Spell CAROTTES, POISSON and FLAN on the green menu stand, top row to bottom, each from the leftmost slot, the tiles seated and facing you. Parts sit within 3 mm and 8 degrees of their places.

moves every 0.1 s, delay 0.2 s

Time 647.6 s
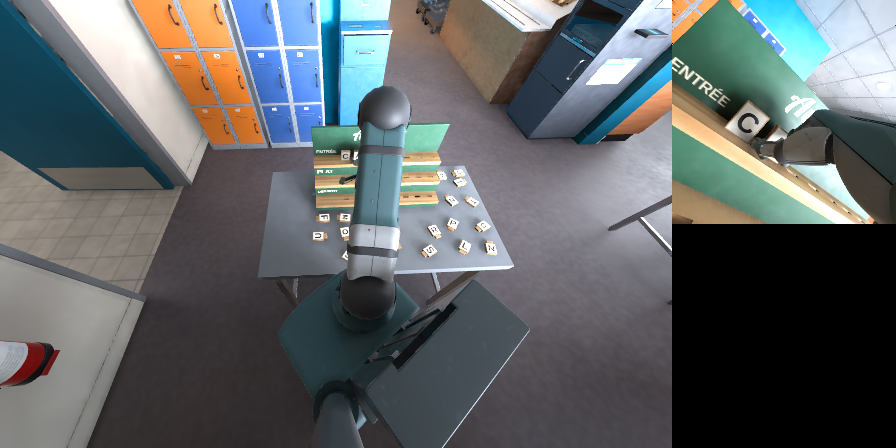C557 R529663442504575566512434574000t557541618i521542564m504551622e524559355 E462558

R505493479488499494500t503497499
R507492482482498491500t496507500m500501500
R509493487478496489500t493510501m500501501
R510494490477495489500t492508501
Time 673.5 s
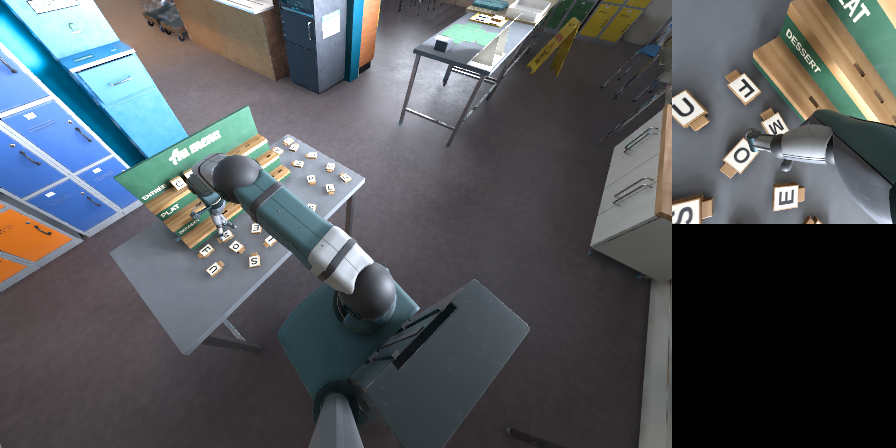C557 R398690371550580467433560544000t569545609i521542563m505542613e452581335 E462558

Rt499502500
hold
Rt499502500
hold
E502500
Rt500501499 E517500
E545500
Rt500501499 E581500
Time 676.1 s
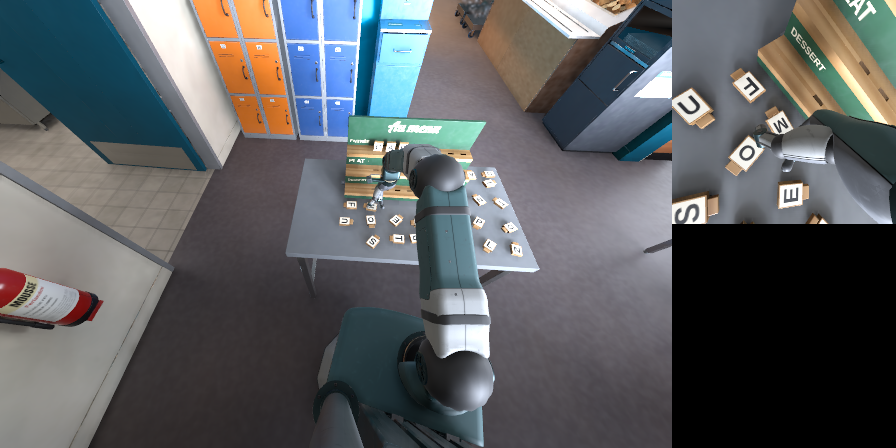C557 R547691394503580440497560580000t565554605i521542563m505542612e551578332 E516558

R493514483
R496516490
R498516496
R499514499
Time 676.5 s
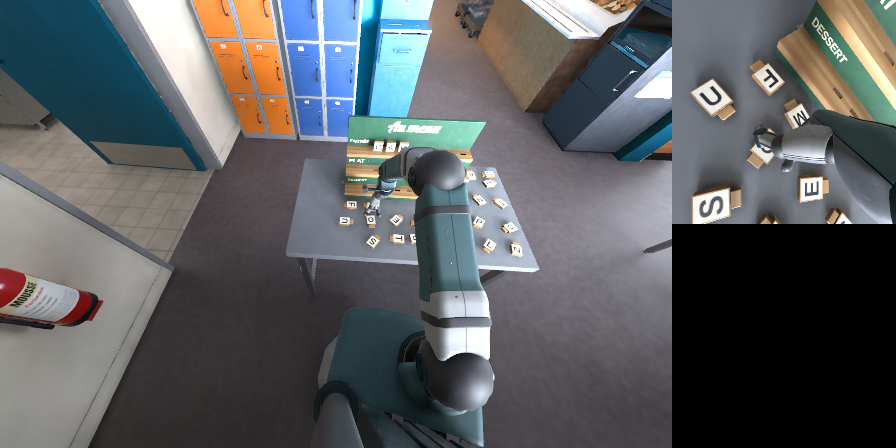C557 R544696388502580440497560580000t565554606i521542563m505542612e549576331 E516558

R500511499
R499507500
R498505500
R497503500
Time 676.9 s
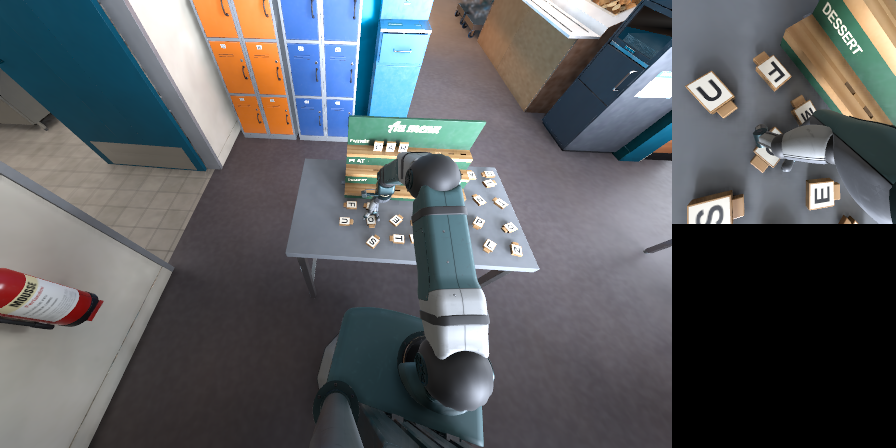C557 R544701387502580440497560580000t565554606i521542563m505542612e549580333 E516558

R498502500
R499501500
R500502500
Rm500500499
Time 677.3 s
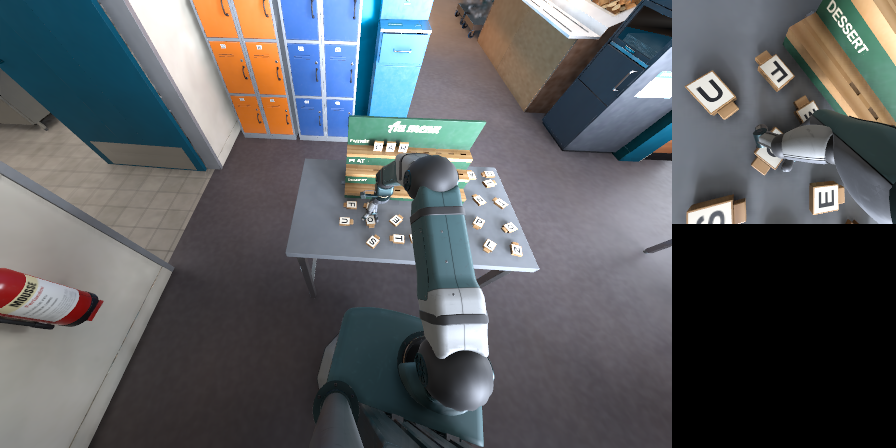C557 R543702387503580440497560580000t565554606i521542563m505541612e548580333 E516558

hold
Rm500502501
Rm500502503
Rm500503503
Rt493504502m500504503
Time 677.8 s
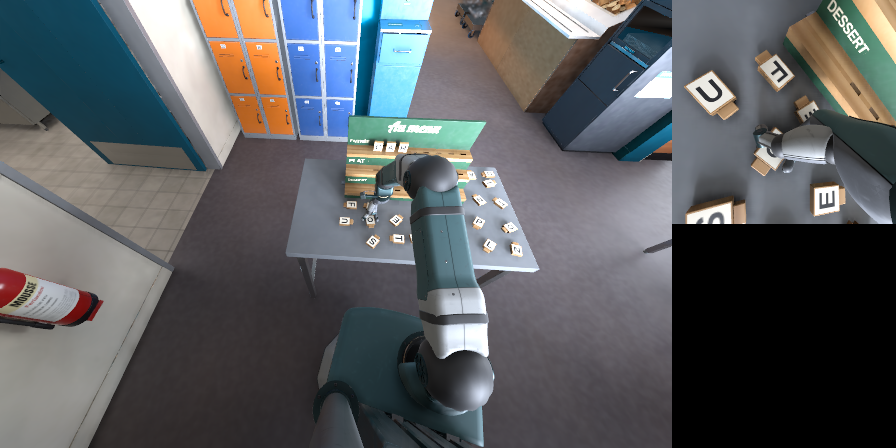C557 R543702387502580440497560580000t565554606i521542563m505540611e548581333 E516558

R500501500t492507501m500504503
Rt492507500
Rt492507500m500504503
Rt492507499
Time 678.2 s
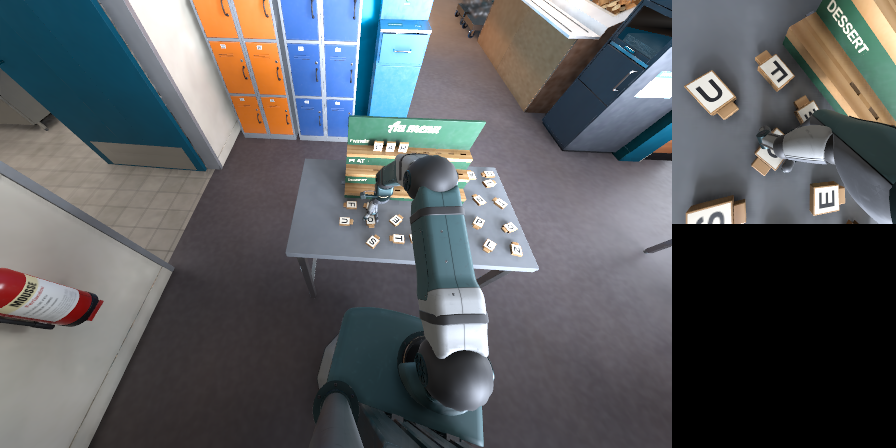C557 R543702388502580440497560580000t558559607i521542563m505541612e548581333 E516558

Rt492507499m500504503
Rt492507499m500503502
Rt494505499
hold
Rm500502501
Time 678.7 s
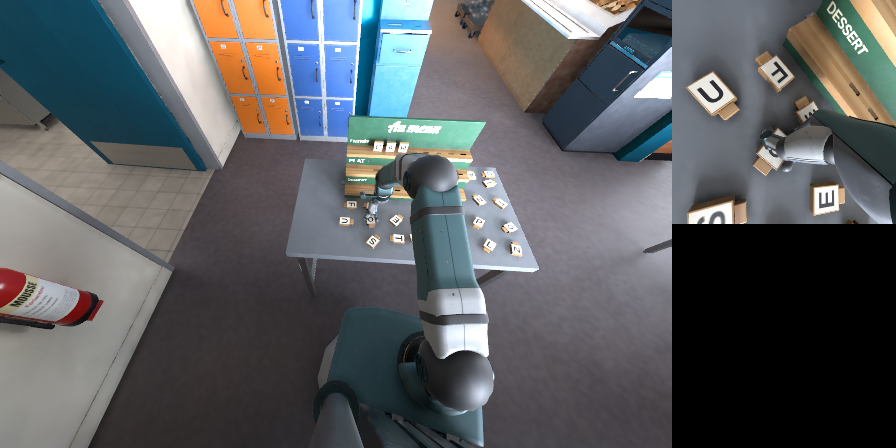C557 R543702388503580440497560580000t555561608i521542563m505542612e548580333 E516558

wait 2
R501500500t496503499
R501497500
R500493500t496503500m500501501
R500490500
R500487500
R500487500
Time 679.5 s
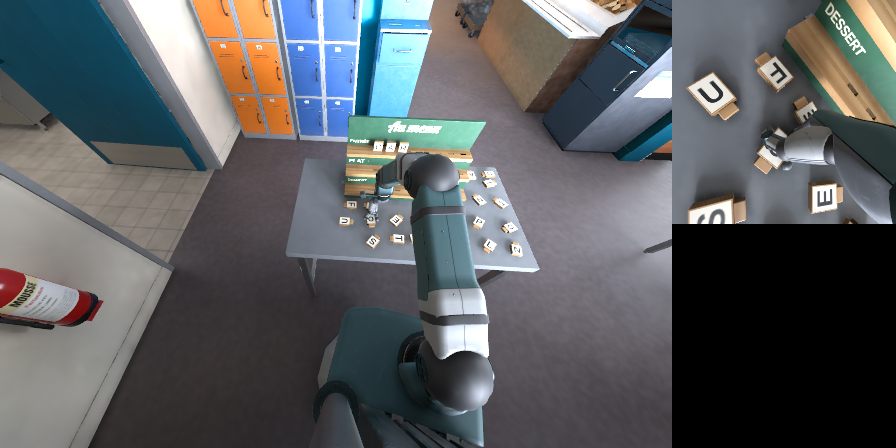C557 R543700387503580440497560580000t555561608i521542563m505545614e548578332 E516558

R500491500
hold
hold
hold
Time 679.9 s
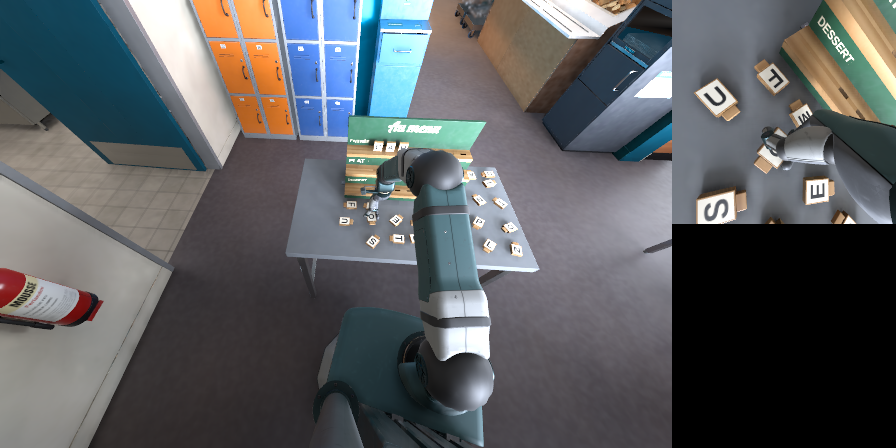C557 R543696387503580440497560580000t555561608i521542563m505545614e548576331 E516558

Rt493506499m500505503
Rt492508499
Rm500505503
Rt493507498m500503502
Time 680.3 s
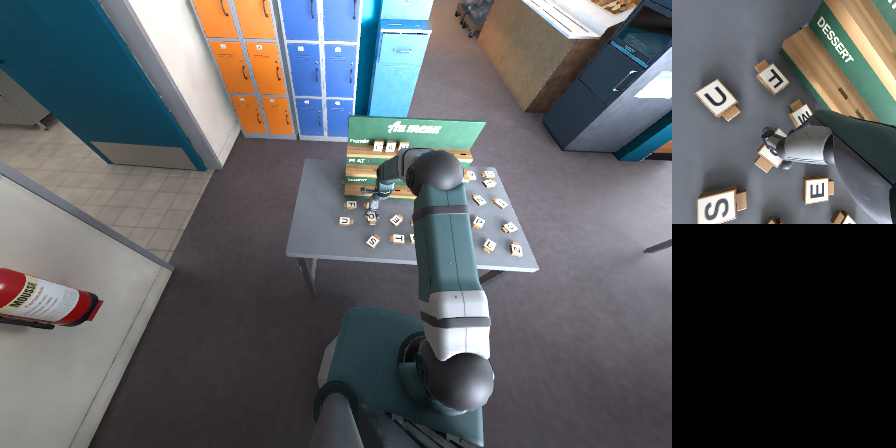C557 R543696387502580440497560580000t554563608i521542563m505550617e548576331 E516558

Rt495504499m500499501
hold
hold
hold
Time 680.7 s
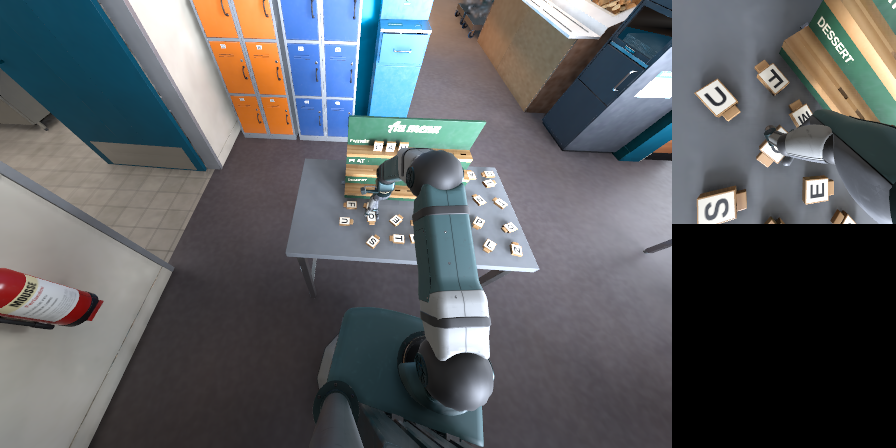C557 R543696387503580440497560580000t553566607i521542563m504552620e548576331 E516558

Rm501498500
Rm501497500
Rt494503499
Rt493504499m500498500
R501498500m500499501
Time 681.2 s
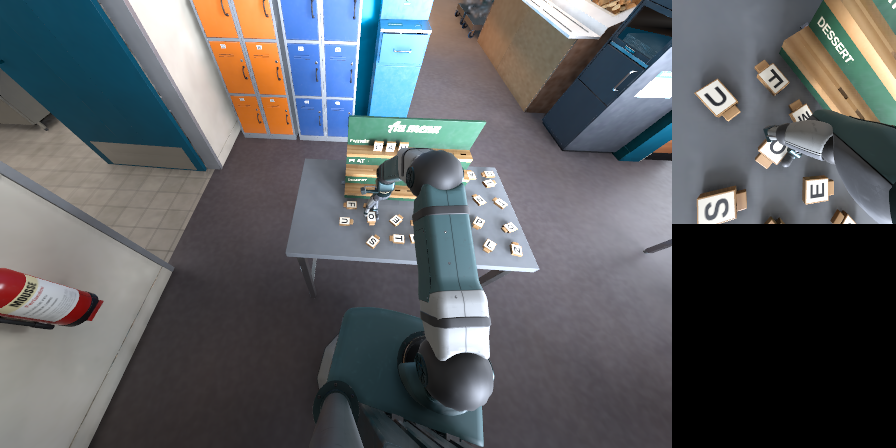C557 R543696387503580440497560580000t554565608i521542563m505550620e548576331 E516558

R502492502501500500500m500500501
R505484505503501500500
R511476511508503500500
R517470517512505500500
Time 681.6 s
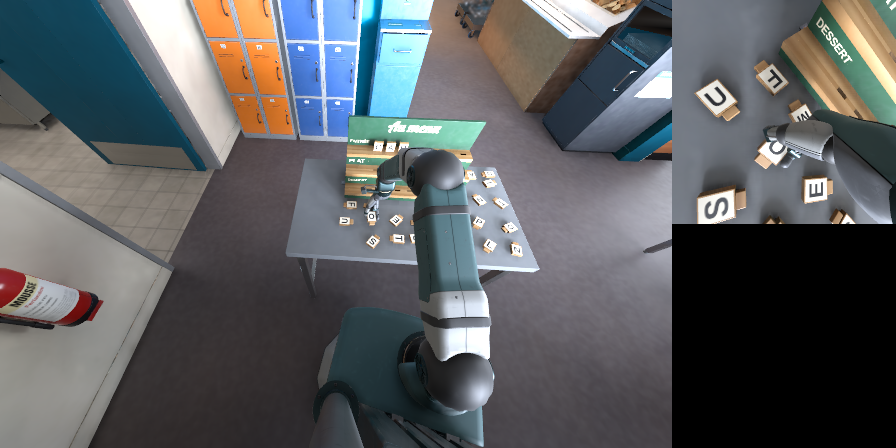C557 R544694388502580441497559580000t554564608i521542563m505550621e549574330 E516558

R523467524517506500500
R527467529520507500500
R529468531521507500500
R530469531522507499500
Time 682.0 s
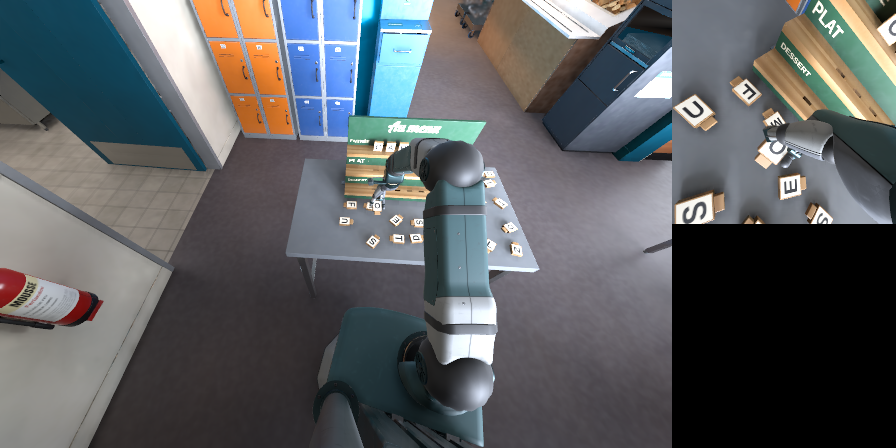C557 R551682397499591458503542591000t554565608i521542563m505550621e554564324 E516558

R531471530522507499500
R531472531523507499500
R531473532523506498500
R530474532523506498500
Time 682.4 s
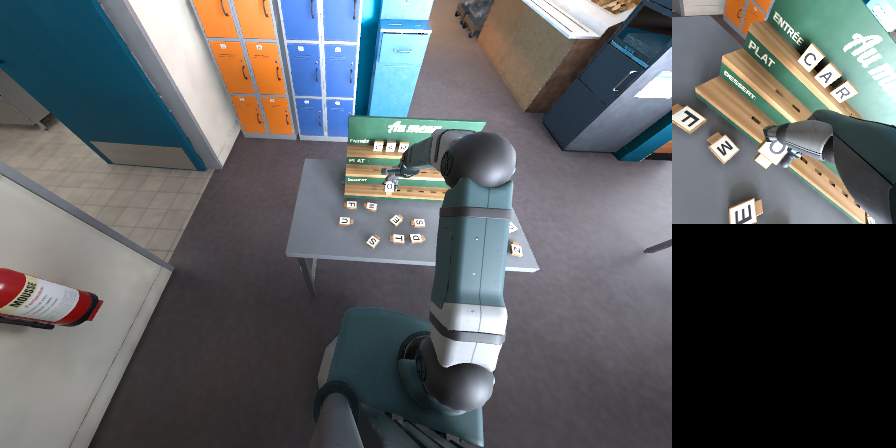C557 R563669411497599488513513598000t554565608i521542563m505550621e558558320 E516558

R530475532523506498500
R530476532524506498500
R530478533524505497500
R529481534523504497500
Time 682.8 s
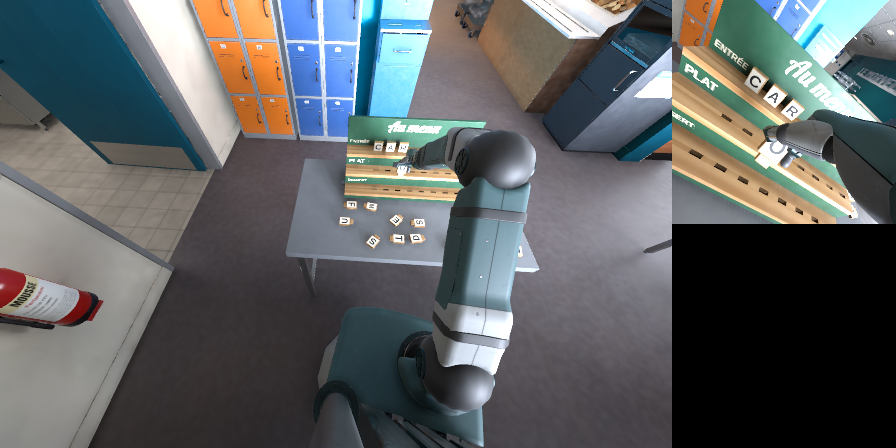C557 R576658426499598521522480595000t554565608i521542563m505550621e562558319 E516558

R527486534521504497500
R522492532519503498500
R516500526513502499500
R509506519508501499500
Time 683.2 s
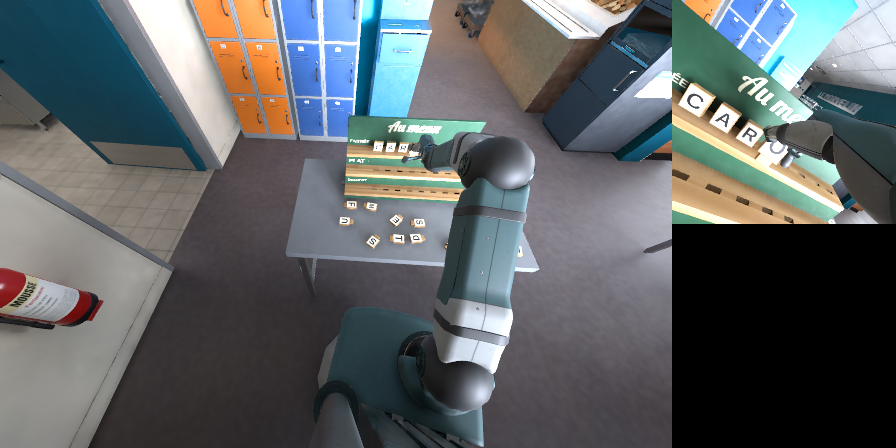C557 R587650441505587550526451583000t554565608i521542563m505550621e566565324 E516558

R504505511
hold
hold
hold
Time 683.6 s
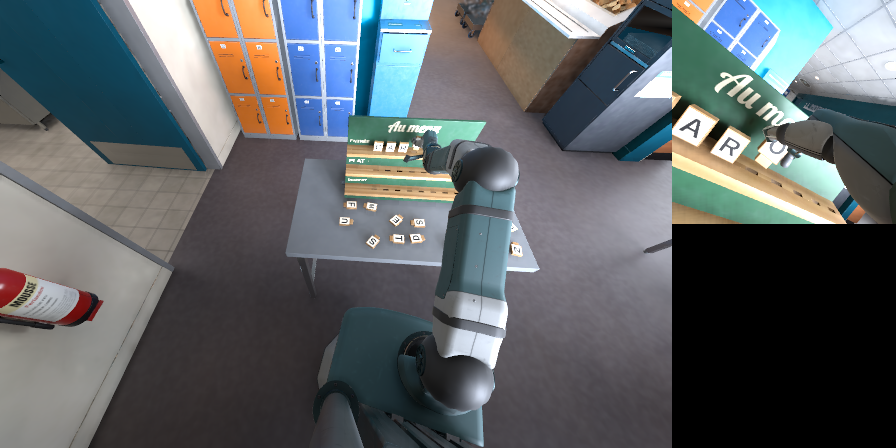C557 R591651448507581558527443578000t554564608i521542563m505550621e568571327 E516558

hold
R500502502494500500500
R500504504488499501500
R499505508485500503500
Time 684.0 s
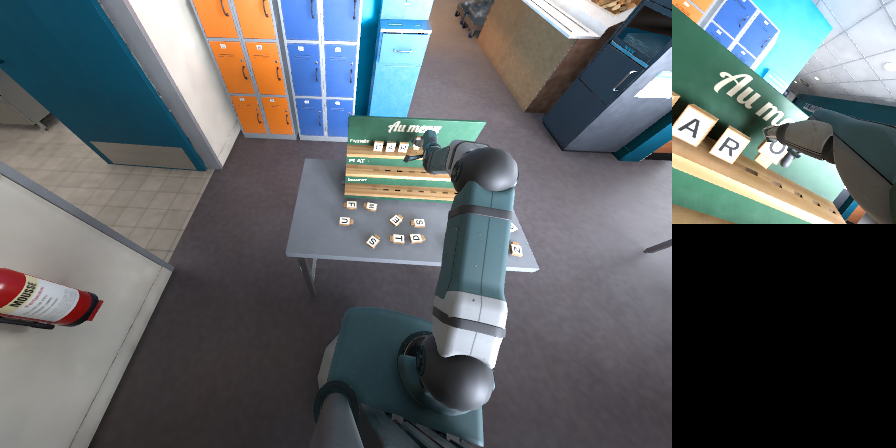C557 R591651448507582557527443578000t554564608i521542563m505550621e568571327 E516558

R499506510486500505500
R501508510489501504500
R503508509494501502500
R504507507497501501500
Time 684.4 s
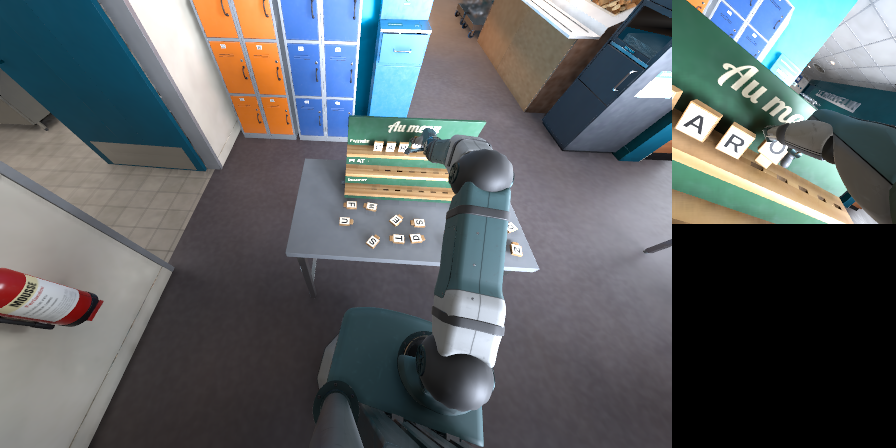C557 R591654451503592540529461588000t554565608i521542563m505550621e568575329 E516558

R504505505
R503504504
R503504504
R503504503
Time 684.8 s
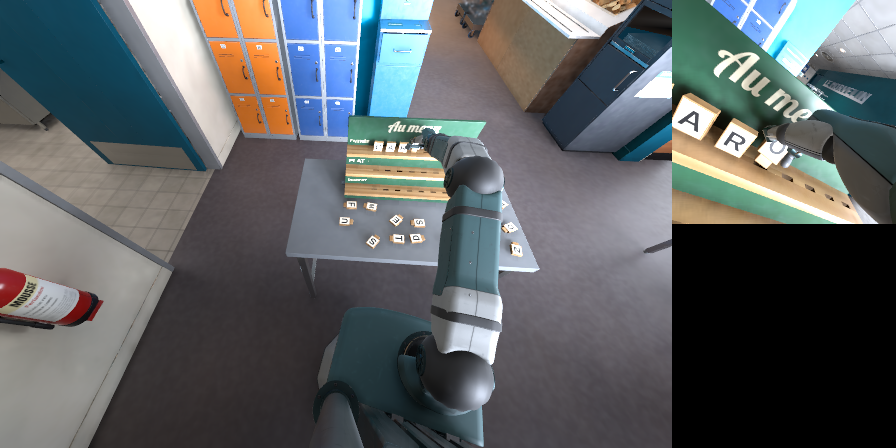C557 R592657453501593536530465589000t554565608i521542563m505550621e569580331 E516558

R502502503
R501502502
R501502501501500499500
R501502500504500498500
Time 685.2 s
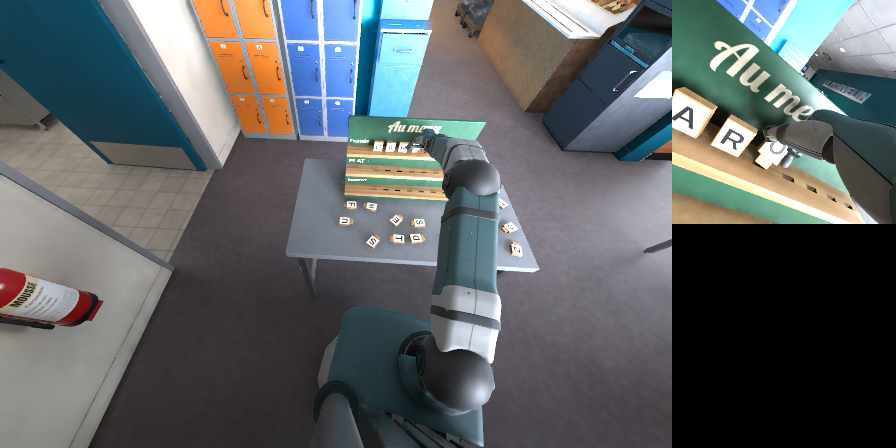C557 R593658455502593536530465589000t554564608i521542563m505550621e569582332 E516558

R501502498508500497500
R500503496511499496500
R500504495512499495500
R500503497508499496500
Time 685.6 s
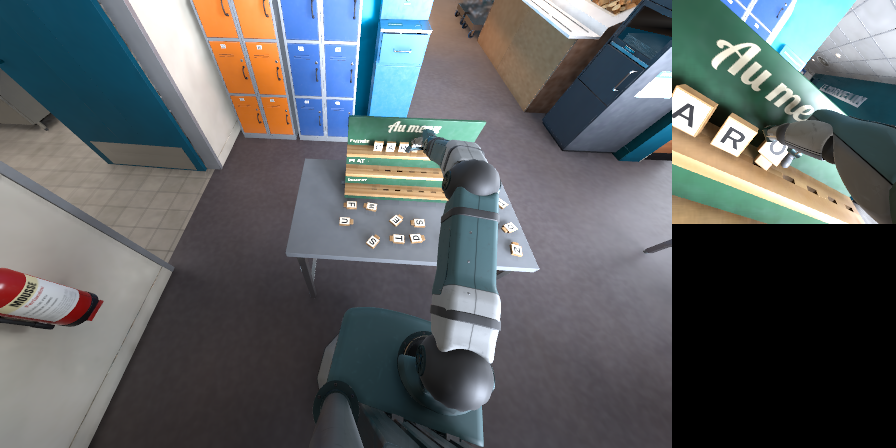C557 R593659455504590543528457586000t554565608i521542563m505550621e569581331 E516558

hold
hold
R501502499
hold
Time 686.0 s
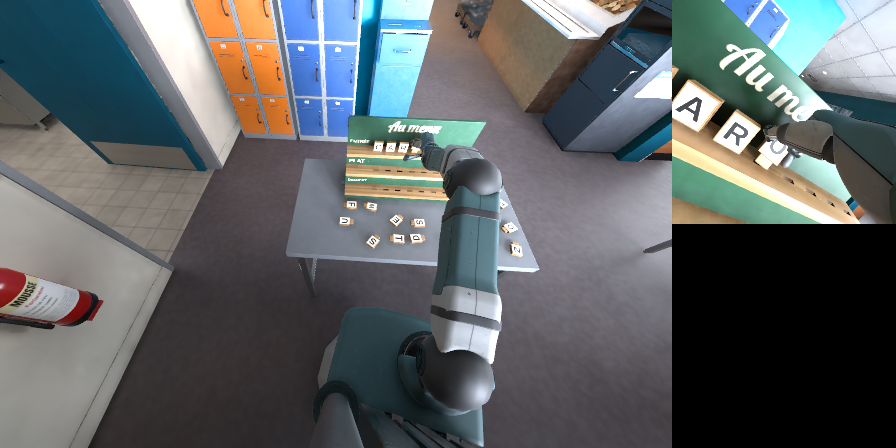C557 R593659454507585552525448582000t554565607i521542563m505551621e569581331 E516558

R501502499500500499500
R500504498504499497500
R499506496508499494500
R499507496510498493500
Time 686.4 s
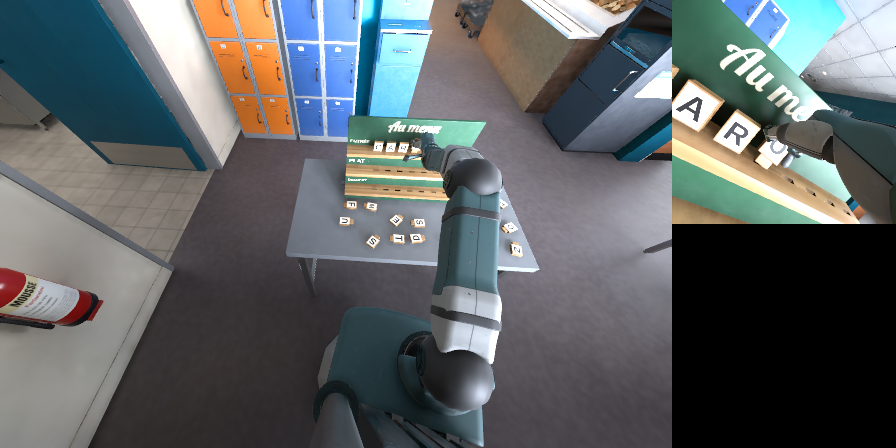C557 R593659454508585553525447581000t554565607i521542563m505551622e569581331 E516558

R499508496508499493500
R500507497506499495500
R500506499503499497500
R501503500501500498500
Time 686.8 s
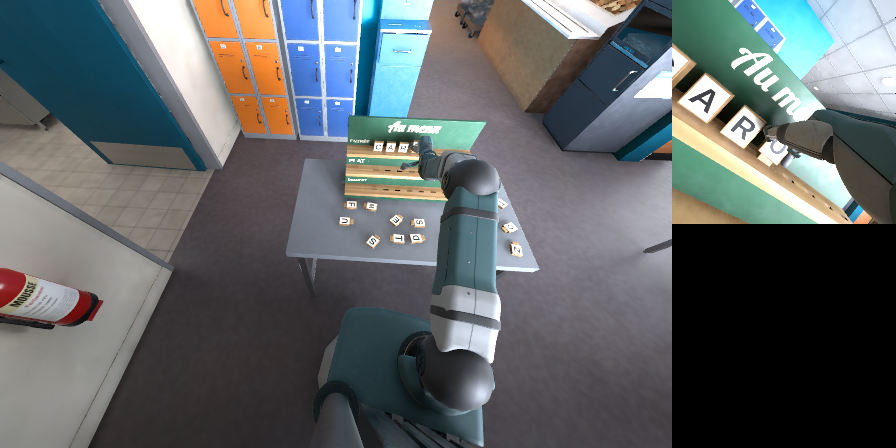C557 R592661453514577563517436575000t554565607i521542563m505551622e569583332 E516558

hold
hold
Rt504490505m500501500
Rm500502501
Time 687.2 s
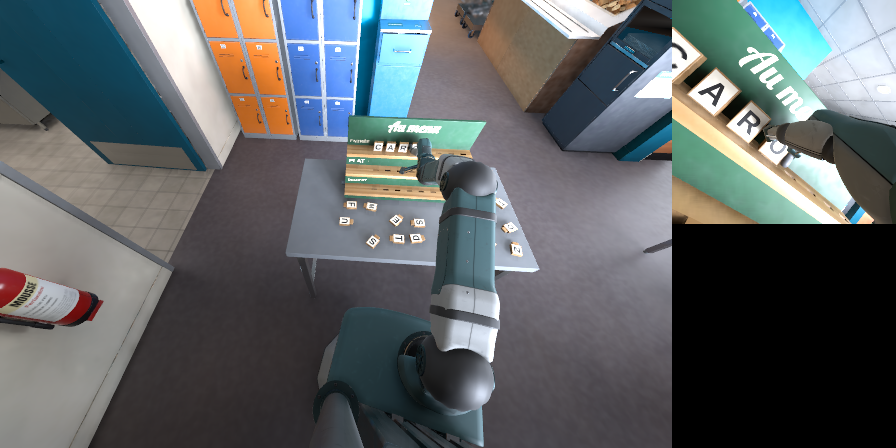C557 R592662453515575564516434573000t554565607i521542563m505551622e569584332 E516558

Rt507491503m500503502
Rt503497501m499502502
Rt501497501m500500501
Rt502497501m500499500
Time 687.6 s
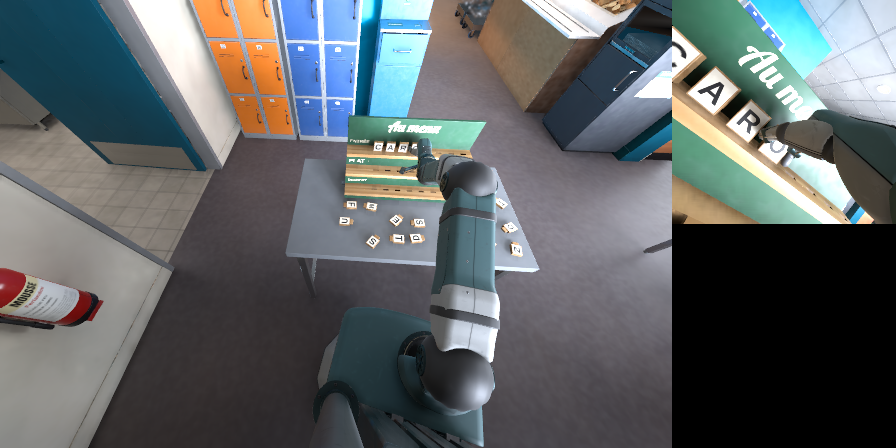C557 R592662453515575564516434573000t560556612i521542563m505553623e569584332 E516558

Rt508498497
Rt508497497m500499499
Rt503496500
Rt499495502
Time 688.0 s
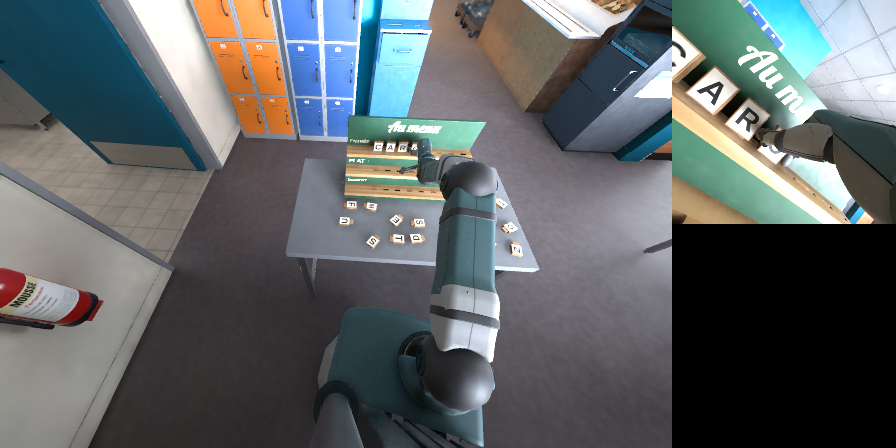C557 R593662453516575564516434573000t563555611i521542563m504553623e569584332 E516558

Rt499494502
Rt498494503
R499500498500500500500t506484502
R497499489499500501500t510486500
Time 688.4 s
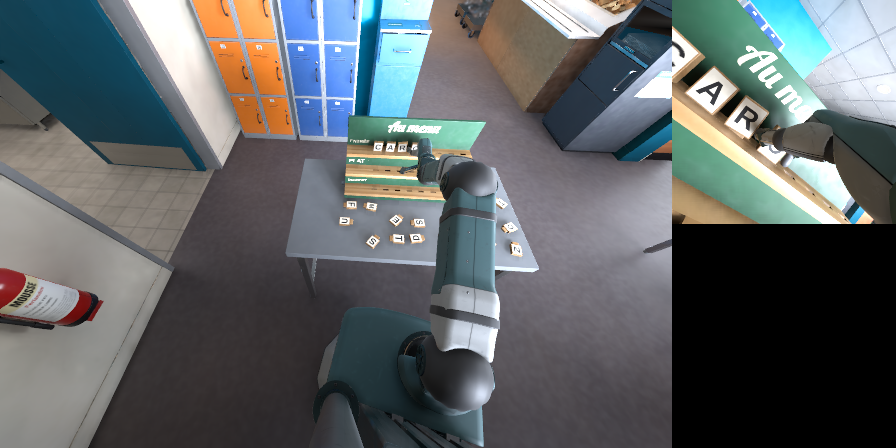C557 R593662453515575564516434573000t561551613i521542563m504552623e569584332 E516558

R494499479498501504500t514487497
R488500467495501508500t509492497
R484502459492502513500t501503499m500500501
R481505454489503517500t498506500
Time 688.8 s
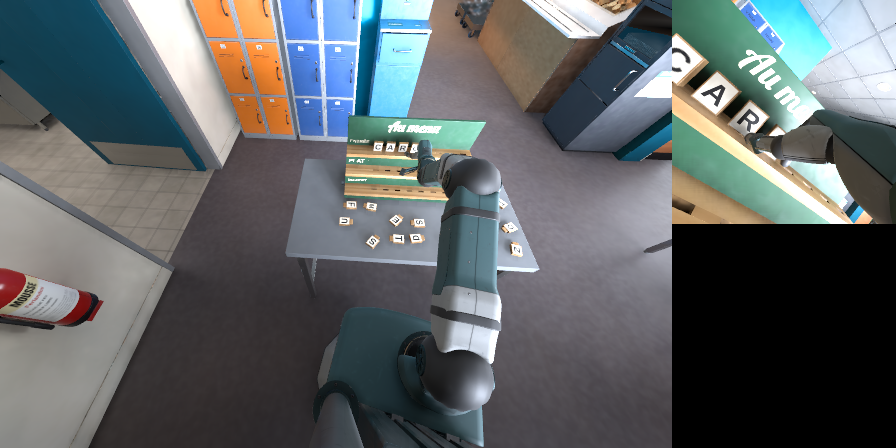C557 R590662444512578562520437575000t572536612i521542563m504552623e568576329 E516558

R478508453487504519500t498506500
R476510453486505519500
R474511452486506520500t500501499
R473511452486507520500
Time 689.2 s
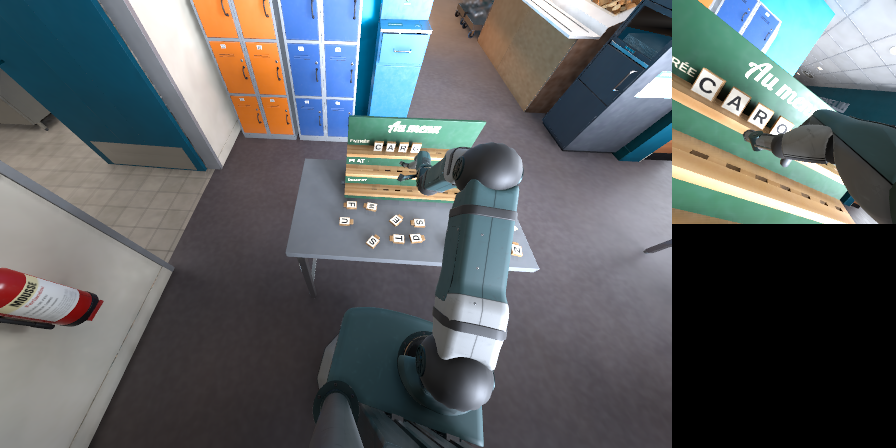C557 R582665427496586550536454581000t571541612i521542563m504552624e565563322 E516558

R472512452485508519500t500501499
R472512453484508518500t499502499
R472512452484509517500
R471512452484510516500t499502499
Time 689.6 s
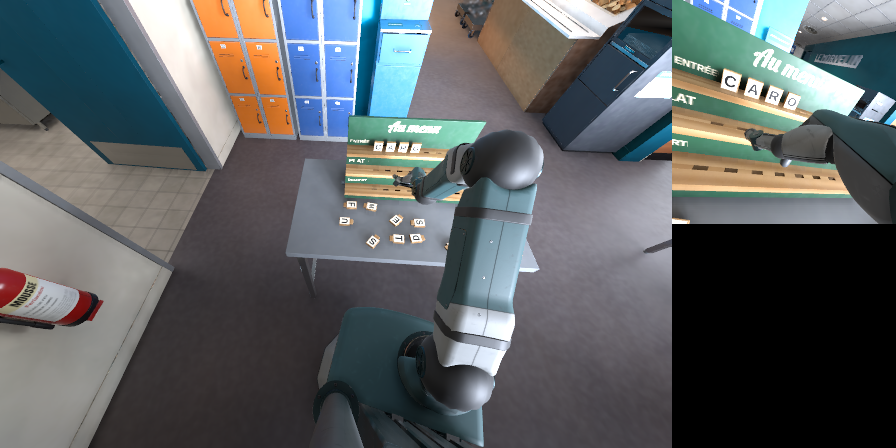C557 R568670405474591532555486582000t570543611i521542563m504552624e561553315 E516558

R470512452484510515500t499503499
R469511452483510514500
R469511452483510513500t499502499
R468510452483510511500t499502499
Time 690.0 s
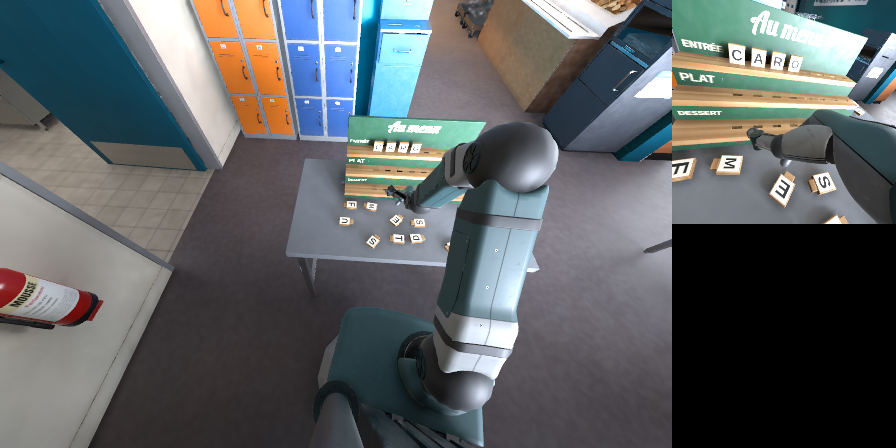C557 R557675387460589520565513575000t569546610i521542563m504552624e557547310 E516558

R468510451482510510500t499503499
R467509451482510508500t499504499
R466508451482509507500t499503499
R466508451482508505500t499501500
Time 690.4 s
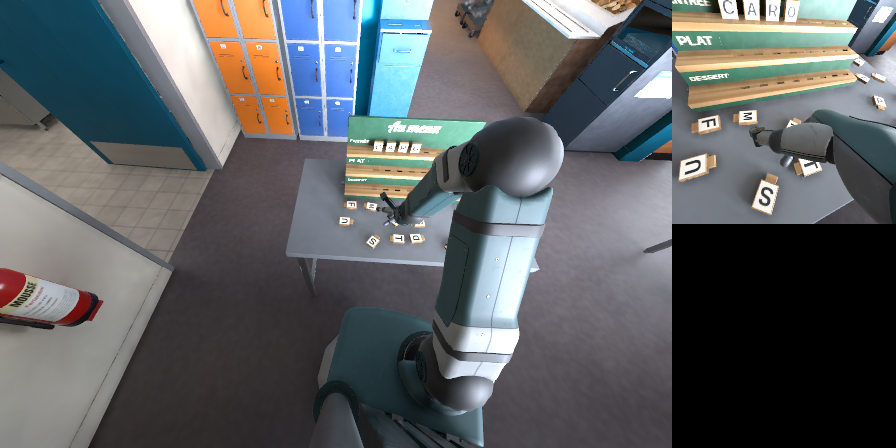C557 R544679366448585506571540558000t568549609i521542563m504552624e551543305 E516558

R466507451482508503500t497499502
R468507454483507501500t496498503
R470507459484506500500t495496504
R477508468487504499500t496496504
